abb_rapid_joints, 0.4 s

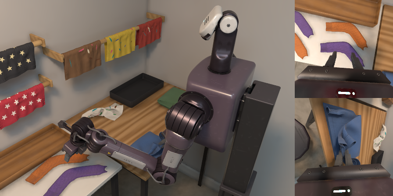R joints 43 35 -106 127 -30 -97 49, 285 -65 864, 62 -8 -78, 77 -10 63, 7. L joints 9 -7 19 111 -19 -94 -2, 536 297 961, 42 0 -91, 0 -100 0, 46. Torso joints 795. Base. Camera -166 885 1822, 42 -73 -54, -86 -51 3
T_ROB_R: MoveAbsJ [43.1,34.9,-106.0,126.9,-30.5,-97.4,49.3], vmax, fine, tool0;
T_ROB_R: g_MoveTo 7.2;
T_ROB_L: MoveAbsJ [9.2,-7.2,19.4,111.0,-19.0,-93.8,-1.8], vmax, fine, tool0;
T_ROB_L: g_MoveTo 46.1;
Set_torso [794.5];
Set_base [0.0,0.0,0.0];

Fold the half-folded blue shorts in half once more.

T_ROB_R: MoveAbsJ [46.9,28.1,-116.2,122.5,-32.1,-101.5,60.4], vmax, fine, tool0;
T_ROB_R: g_MoveTo 4.8;
T_ROB_L: MoveAbsJ [9.2,-7.3,19.5,111.0,-19.1,-93.9,-1.9], vmax, fine, tool0;
Set_base [0.0,-0.1,0.0];
